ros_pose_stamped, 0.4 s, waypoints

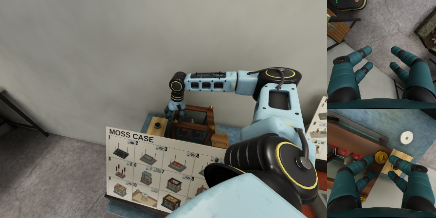R 422 -375 208, 1 0 -100, 46 89 0, 27, tips 19 -22 131, 19 22 131, -19 21 131, -19 -22 131. L 444 393 297, 1 0 -100, 10 100 0, 36, tips 19 26 131, 19 -26 131, -19 -26 131, -19 26 131. Base. Head -39 44. Camera 117 -51 699, 56 -45 -70, -62 -78 0
right_pose: {position: {x: 0.4217, y: -0.3749, z: 0.2081}, orientation: {x: 0.237, y: 0.972, z: 0.002, w: 0.003}}
right_gripper: {position: 0.0274}
right_thumb: {thumb_x: 0.0187, thumb_y: -0.0221, thumb_z: 0.1311}
right_index: {index_x: 0.0186, index_y: 0.0215, index_z: 0.1307}
right_middle: {middle_x: -0.0186, middle_y: 0.0213, middle_z: 0.1308}
right_ring: {ring_x: -0.0186, ring_y: -0.0215, ring_z: 0.1308}
left_pose: {position: {x: 0.4441, y: 0.3929, z: 0.2970}, orientation: {x: 0.049, y: 0.999, z: 0.000, w: 0.003}}
left_gripper: {position: 0.0356}
left_thumb: {thumb_x: 0.0188, thumb_y: 0.0256, thumb_z: 0.1312}
left_index: {index_x: 0.0186, index_y: -0.0262, index_z: 0.1310}
left_middle: {middle_x: -0.0186, middle_y: -0.0261, middle_z: 0.1313}
left_ring: {ring_x: -0.0186, ring_y: 0.0257, ring_z: 0.1310}
base: {forward: 0.0000, left: 0.0000, turn_left: 0.000}
head: {pan: -0.675, tilt: 0.769}

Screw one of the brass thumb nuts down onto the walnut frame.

right_pose: {position: {x: 0.4206, y: -0.3544, z: 0.2105}, orientation: {x: -0.325, y: 0.946, z: -0.001, w: 0.000}}
right_gripper: {position: 0.0270}
right_thumb: {thumb_x: 0.0187, thumb_y: -0.0222, thumb_z: 0.1311}
right_index: {index_x: 0.0186, index_y: 0.0211, index_z: 0.1307}
right_middle: {middle_x: -0.0186, middle_y: 0.0215, middle_z: 0.1309}
right_ring: {ring_x: -0.0186, ring_y: -0.0214, ring_z: 0.1309}
left_pose: {position: {x: 0.4439, y: 0.3931, z: 0.2970}, orientation: {x: 0.049, y: 0.999, z: -0.001, w: 0.002}}
left_thumb: {thumb_x: 0.0188, thumb_y: 0.0256, thumb_z: 0.1311}
left_index: {index_x: 0.0186, index_y: -0.0258, index_z: 0.1309}
left_middle: {middle_x: -0.0186, middle_y: -0.0259, middle_z: 0.1312}
left_ring: {ring_x: -0.0186, ring_y: 0.0253, ring_z: 0.1309}
base: {forward: -0.0001, left: -0.0001, turn_left: 0.000}
